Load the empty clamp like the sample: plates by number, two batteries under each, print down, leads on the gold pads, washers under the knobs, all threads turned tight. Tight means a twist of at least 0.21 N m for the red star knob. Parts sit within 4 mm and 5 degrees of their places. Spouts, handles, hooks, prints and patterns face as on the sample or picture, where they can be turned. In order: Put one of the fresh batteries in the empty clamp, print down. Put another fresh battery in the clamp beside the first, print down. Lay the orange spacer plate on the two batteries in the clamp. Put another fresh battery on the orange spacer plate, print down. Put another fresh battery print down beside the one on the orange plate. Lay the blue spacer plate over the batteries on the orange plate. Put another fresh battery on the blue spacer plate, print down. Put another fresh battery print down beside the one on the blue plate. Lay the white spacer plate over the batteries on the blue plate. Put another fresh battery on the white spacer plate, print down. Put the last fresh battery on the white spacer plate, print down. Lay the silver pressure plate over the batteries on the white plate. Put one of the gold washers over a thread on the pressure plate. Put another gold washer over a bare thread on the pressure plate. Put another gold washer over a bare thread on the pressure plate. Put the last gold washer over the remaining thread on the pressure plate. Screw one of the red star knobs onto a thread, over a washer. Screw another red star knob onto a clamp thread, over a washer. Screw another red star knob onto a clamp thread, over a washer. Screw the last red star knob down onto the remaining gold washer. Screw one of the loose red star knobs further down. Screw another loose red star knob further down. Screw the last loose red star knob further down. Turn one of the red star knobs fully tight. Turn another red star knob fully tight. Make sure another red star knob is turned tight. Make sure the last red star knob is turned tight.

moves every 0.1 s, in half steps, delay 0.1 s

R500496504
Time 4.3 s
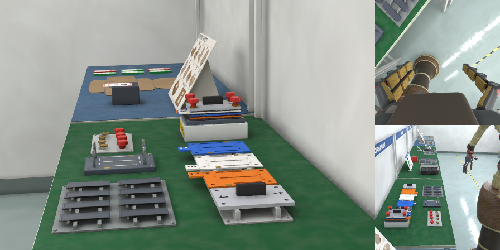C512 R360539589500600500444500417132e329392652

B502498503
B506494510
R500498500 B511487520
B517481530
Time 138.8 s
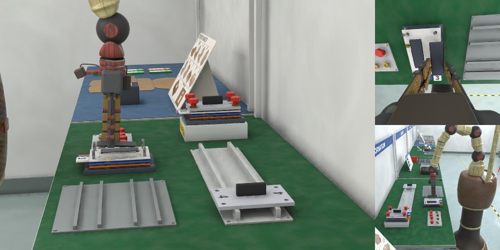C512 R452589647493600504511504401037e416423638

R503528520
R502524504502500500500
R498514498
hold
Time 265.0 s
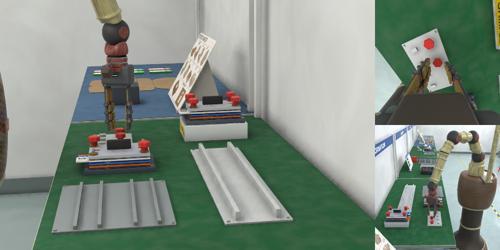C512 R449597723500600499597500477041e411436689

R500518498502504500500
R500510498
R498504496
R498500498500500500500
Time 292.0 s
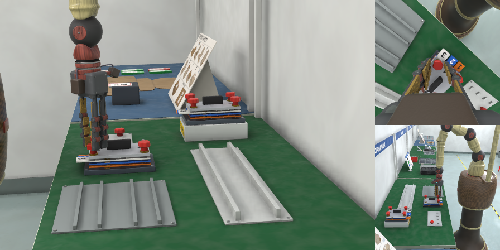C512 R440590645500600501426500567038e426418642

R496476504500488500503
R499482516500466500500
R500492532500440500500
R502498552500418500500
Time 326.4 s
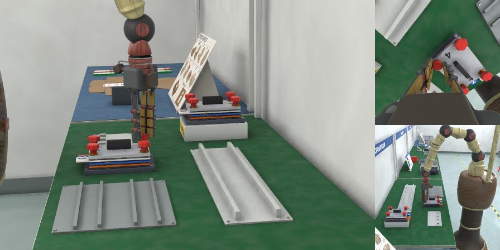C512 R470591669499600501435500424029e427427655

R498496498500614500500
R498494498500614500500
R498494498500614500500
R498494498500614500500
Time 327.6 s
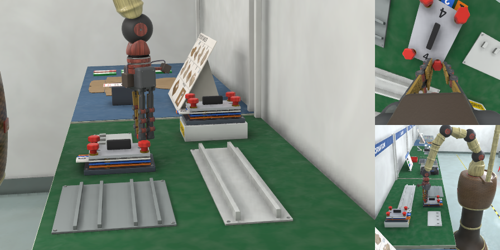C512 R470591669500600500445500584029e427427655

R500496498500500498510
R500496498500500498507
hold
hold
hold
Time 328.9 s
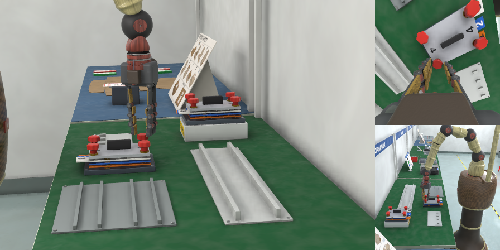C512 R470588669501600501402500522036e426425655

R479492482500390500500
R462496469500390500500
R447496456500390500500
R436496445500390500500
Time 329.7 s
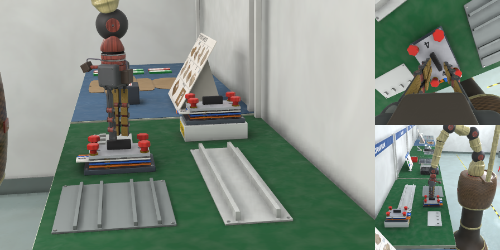C512 R452587655499600501477501403036e419419646

R445498456498390500500
R462498469498390500500
R475500482498390502500
R489502491500390502500
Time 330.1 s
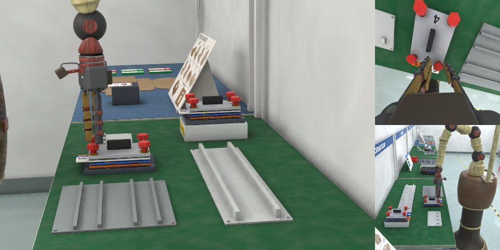C512 R441587646500600500552500415036e416416641

R496506496500392500500
R498510498500392500500
R498512498500390500500
R498510498500390500500
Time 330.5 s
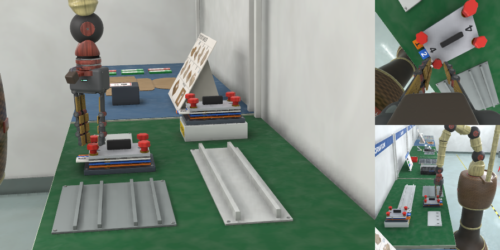C512 R440588645499600499597500476036e418417641

R498506498500390498500
R498502498500414498500
R498500498500456500500
R498498498500488500500
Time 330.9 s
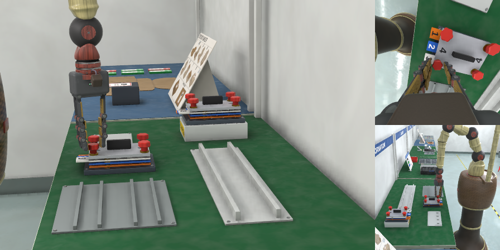C512 R440590645500600499588500547036e422419642

Re524500504
hold
Re522500504
hold
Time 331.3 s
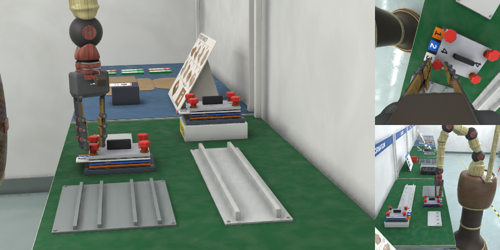C512 R440590645500600499586500552036e423418642

hold
hold
R498496498500500500483
hold
hold
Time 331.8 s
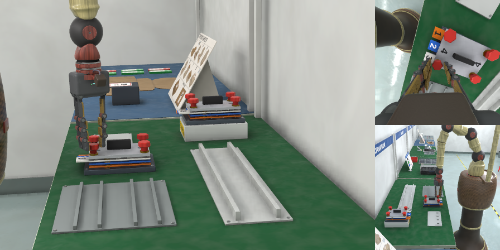C512 R440590645500600499586500551036e424418642

hold
hold
hold
hold
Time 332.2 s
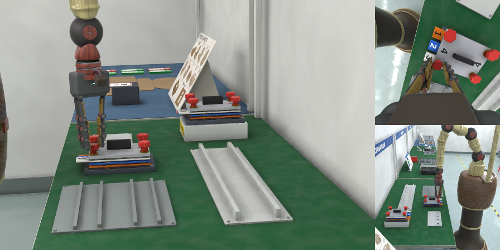C512 R440590645500600499586500552029e424418642

hold
R498498500500524500500e508506503
R498498498500564500500
R498498498500596500500
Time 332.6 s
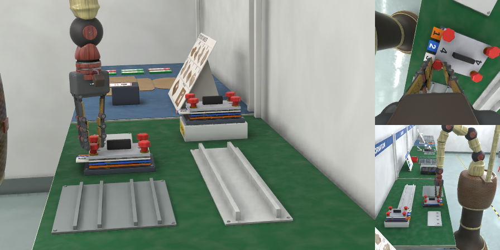C512 R440590645500600499591500542029e424418642

R498498498500608500500
R498498498500610500500
R498498498500608500500
R498498498500608500500
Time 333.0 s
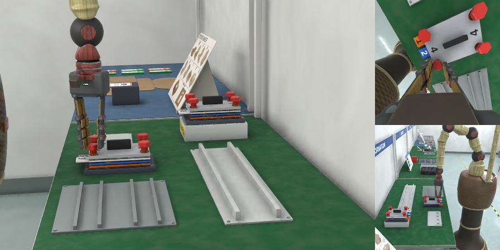C512 R440590645499600499595500469029e422419642

R498498498500610500500
R500498498500610500500
R500498498500608500500
R500498498500608500500
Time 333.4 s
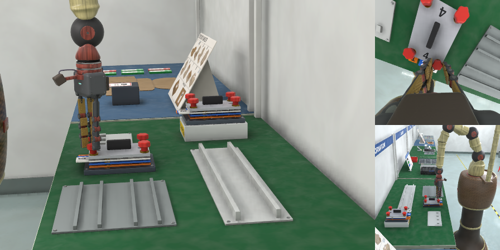C512 R440590645499600500547500412029e422419642

R500498498500610500500
R500498498500610500500
R500498498500610498500
R500498498500610498500
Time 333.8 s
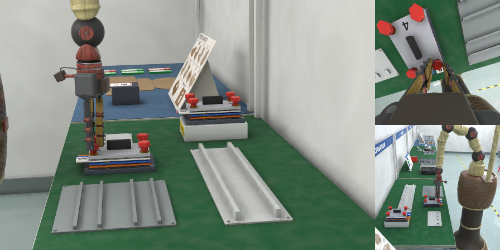C512 R440590645498600500472500404029e424419642

R498498498500608500500
R500498498500608500500
R500498496500610500500
R498498496500610498500
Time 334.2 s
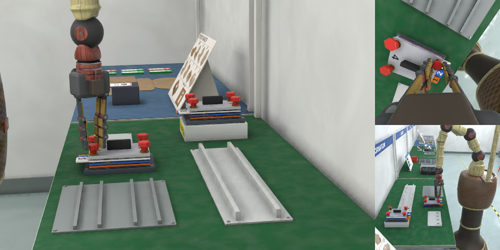C512 R440591645499600501413500450029e426418642

R498498496500610498500e500504500
R500496496500610498500e500504502
R500496496500610500500
R500496496498610500500
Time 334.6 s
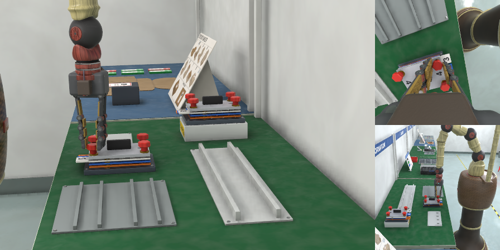C512 R440591645500600502403500524030e426418641

R500498496498610498500
R500498496498590498500
R498498494500554498500
R498498494500524498500
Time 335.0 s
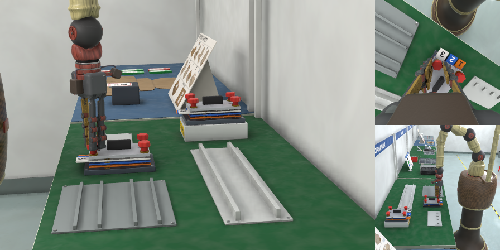C512 R440591645500600501439500580030e427418642

hold
hold
R502498494498500500510
R502498494498500500507
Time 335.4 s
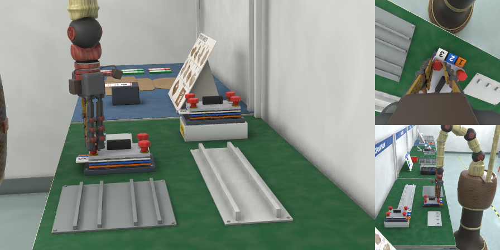C512 R440591645501600501444499583029e426418642

hold
hold
R498498496500500498500
hold
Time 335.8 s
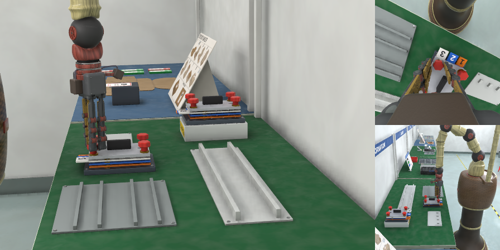C512 R440590645500600501445500583037e428418642

R496496500500492498500
R498494500500462500500
R498490498500430500500
R496488498500410500500
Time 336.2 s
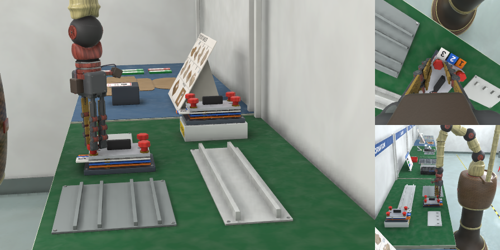C512 R440590645501600501432500573036e426418642

R496484498500406500500
R496482498500406500500
R502486498502408500500
R518492501502408500500
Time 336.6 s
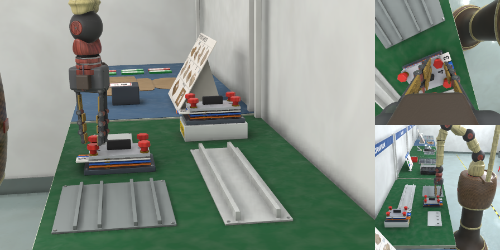C512 R440587645500600501401500515036e427415642

R536496503500408500500
R560500506500408500500
R580502510500408500500
R594498509500408500500
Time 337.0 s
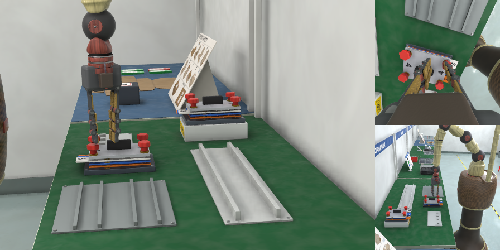C512 R450587646499600501413500451036e431415642

R594496507500408500500
R584496506500408500500
R568496505500408498500
R542498505502408498500
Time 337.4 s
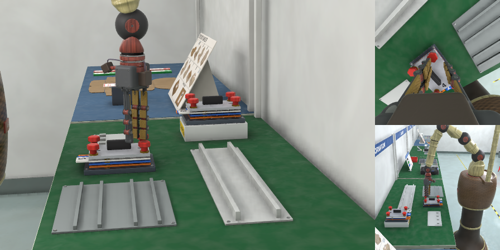C512 R468587648498600500461499408036e434419642

R522500502502408498500
R506504498500408498500
R500508498500408498500
R498510498500408500500
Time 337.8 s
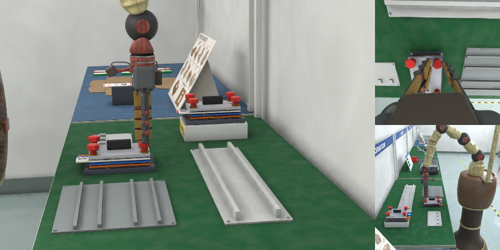C512 R473588648499600500525500403036e436421643

R498512498500408500500
R498508498500408500500
R496504498500412498500
R498500498500444498500
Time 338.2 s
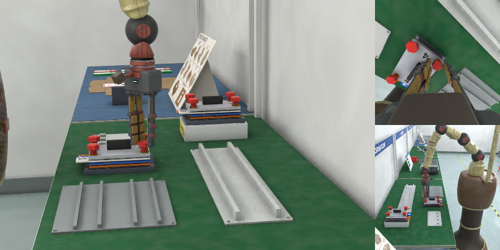C512 R473590648499600499579500439036e437423643

R498498498500478500500
hold
hold
R498496498500500500483
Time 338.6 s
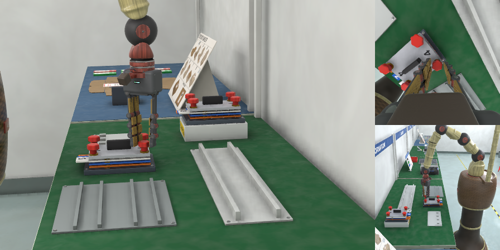C512 R473591648499600499588500453036e437423643

hold
hold
hold
hold
hold
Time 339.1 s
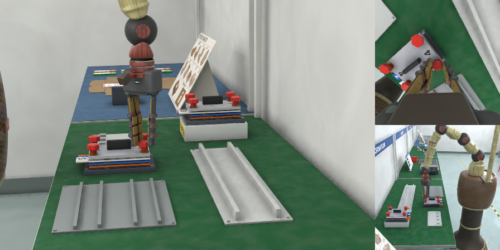C512 R473591648499600499589500454030e437423643

hold
hold
R500498498500508498500
R500498498500542498500
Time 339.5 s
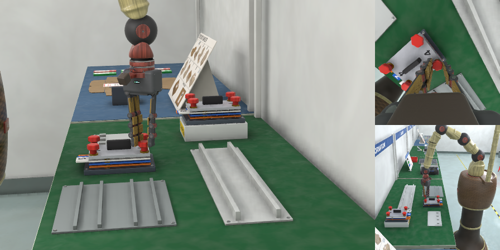C512 R473591648499600499588500453029e437423643

R500498498500580500500
R500498498500602500500
R500498498500606498500
R500498498500606498500
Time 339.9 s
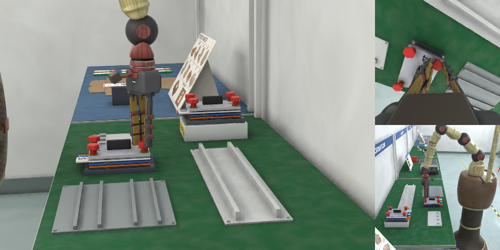C512 R473591648498600499550500414029e437424643

R500498498500606498500
R500498498500608498500
R500498498500608500500
R500496498500606500500
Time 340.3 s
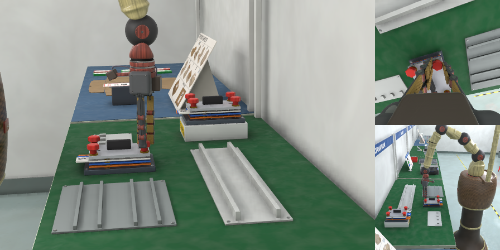C512 R473591648498600500478500402029e437424642

R500496498500606498500
R500496498500608498500
R500496498500608500500
R500496498500606500500
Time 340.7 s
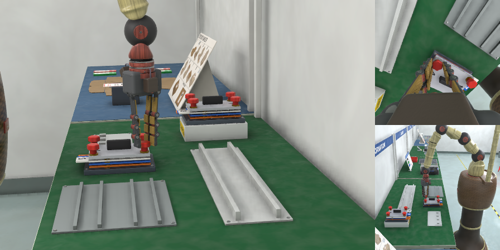C512 R472591648499600501417500444029e437424642

R500496498500606500500
R500496498500608500500
R500496498500608500500
R500496498500606500500
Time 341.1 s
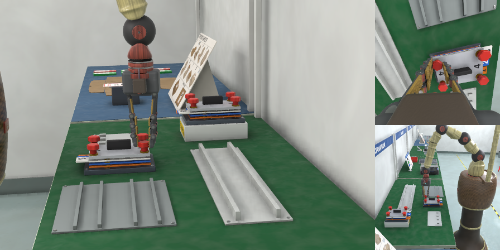C512 R472591648500600502401500516029e437423642

R500496498500606500500
R500496498500608500500
R500496498500602500500
R500496498500570500500
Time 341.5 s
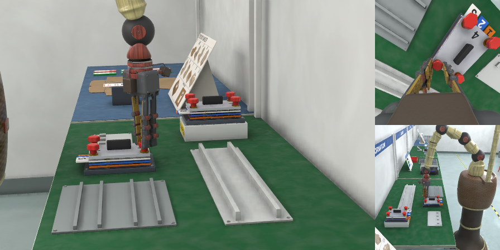C512 R472591649501600501438500579029e436423642

R500496498500536500500
hold
R500496498500504500500
hold
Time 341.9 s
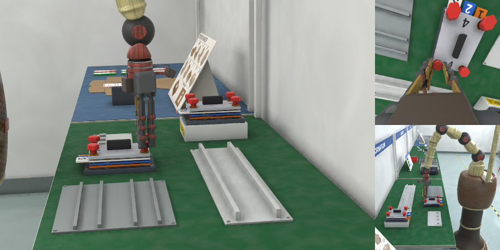C512 R473591649501600500459500591029e436423643

hold
R500496498500500500510
R500496498500500500507
hold
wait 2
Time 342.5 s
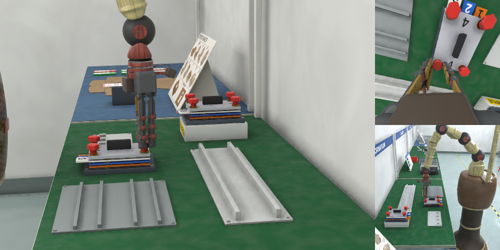C512 R473591649501600500459500591034e436423643

hold
R498496498500492498500
R498494498500454500500
R498490498500412500500
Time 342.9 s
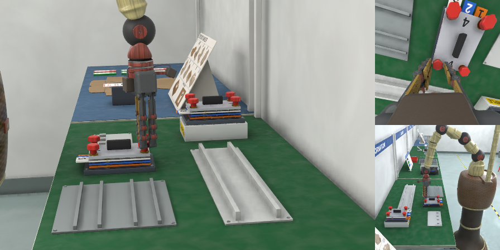C512 R473591648501600500458500591036e436423643

R498484498500390500500
R498480498500384500500
R498482498500384500500
R496486500500384500500
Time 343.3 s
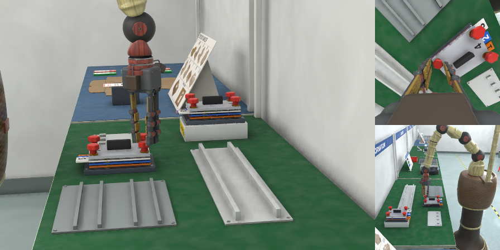C512 R473588648501600501409500542036e435421642

R488492501500384500500
R481494507500384500500
R469496512500384500500
R459496517500384500500
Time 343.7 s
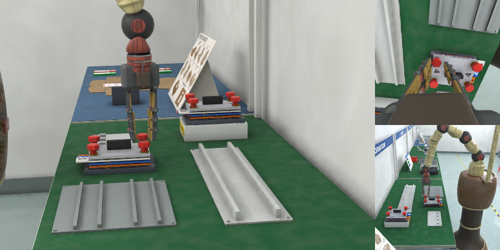C512 R471587649500600501407500462036e433420643

R446498522500384502500
R442496526500384500500
R434498529500384500500
R432496529500384500500
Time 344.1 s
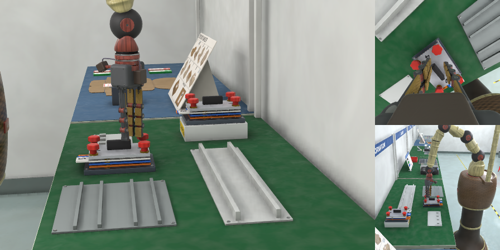C512 R461587654499600500465500406036e430418647

R432496529500384502500
R438496530500384500500
R440498528500384500500
R446498524500384500500
